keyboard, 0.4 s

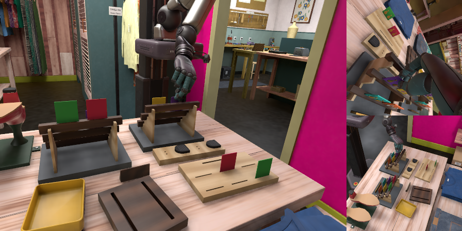R 30 208 711, -35 91 -20, 36 -7 -93, 0, tips 15 41 124, 24 52 126, 7 54 125, -11 43 56, -22 41 51. Base. Camera 355, 2 36 93, 100 -6 0

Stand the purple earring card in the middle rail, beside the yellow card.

> z3 thumb -3 -16 5 index 3 10 2 middle 0 8 2
